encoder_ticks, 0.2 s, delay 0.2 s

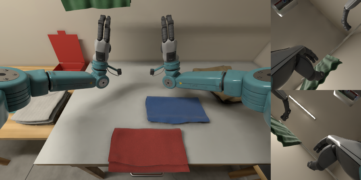R joints 96 23 -115 71 -84 -99 131, 642 -109 1182, 77 13 63, -64 16 75, 44, tips 15 18 124, 21 76 125, 4 77 125. L joints 96 22 -115 71 -83 -99 131, 643 106 1181, 77 -14 63, 64 16 -75, 45, tips 15 -17 124, 21 -77 126, 5 -77 125. Torso joints 243. Base. Head 0 45. Camera 176 0 1300, 71 0 -71, 0 -100 0
3139,2309,745,2859,1096,925,3536,44,15,18,124,21,76,125,4,77,125,3140,2302,741,2852,1102,922,3543,45,15,-17,124,21,-77,126,5,-77,125,243,0,0,2048,2048,2559

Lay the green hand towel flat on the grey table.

3139,2311,745,2859,1096,923,3538,44,15,17,124,21,76,125,5,76,125,3141,2300,741,2852,1102,923,3542,45,15,-17,124,21,-77,125,5,-76,125,243,9,100,2047,2048,2558
